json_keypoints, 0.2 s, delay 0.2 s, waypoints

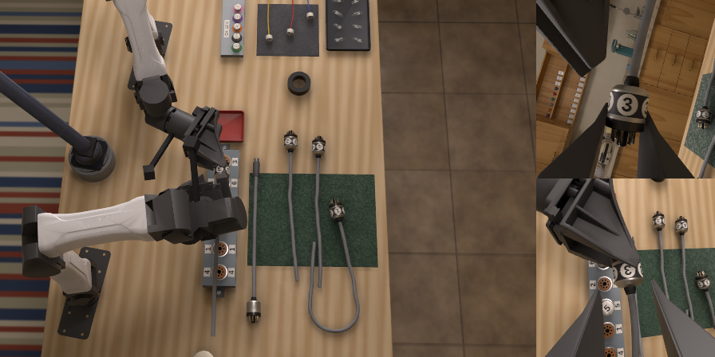R 321 -78 1071, 10 59 -80, 92 25 30, 45. L 326 -39 1026, 95 -31 7, 5 -9 -99, 30. Camera 523 -541 2390, -7 34 -94, 98 19 0
{"right": {"points": [309.0, -148.5, 1167.1, 291.0, -86.0, 1061.1, 351.0, -69.7, 1080.6]}, "left": {"points": [212.3, -2.2, 1017.3, 327.3, -41.8, 1000.9, 324.9, -37.1, 1051.1]}}

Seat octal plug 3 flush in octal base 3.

{"right": {"points": [308.8, -149.4, 1166.5, 291.3, -86.1, 1060.9, 351.2, -69.8, 1080.9]}, "left": {"points": [209.6, -1.3, 1018.9, 323.6, -42.4, 1007.3, 322.1, -37.9, 1047.5]}}
